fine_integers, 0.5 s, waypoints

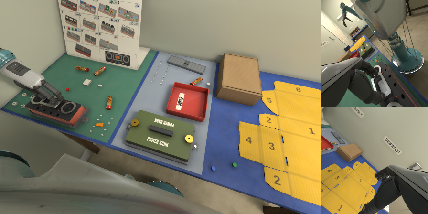R 314 -453 313, 0 0 -100, 100 0 0, 96, tips 15 -12 123, 21 106 124, 4 106 125. L 307 491 84, -3 -2 -100, -5 100 -1, 51, tips 14 -14 124, 24 -78 126, 7 -81 125. Base. Head 18 57. Camera 159 22 467, 52 17 -84, 31 -95 0
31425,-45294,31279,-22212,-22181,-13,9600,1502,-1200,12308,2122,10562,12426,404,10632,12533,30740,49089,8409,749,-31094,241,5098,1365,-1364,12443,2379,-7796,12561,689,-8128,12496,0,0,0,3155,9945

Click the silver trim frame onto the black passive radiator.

31438,-45295,31262,-22211,-22181,-8,9600,1500,-1198,12309,2123,10560,12426,403,10630,12534,30707,49248,7666,725,-31069,86,3616,1610,-3234,12170,2282,-6876,12443,660,-7398,12341,0,-2,-1,3148,9941
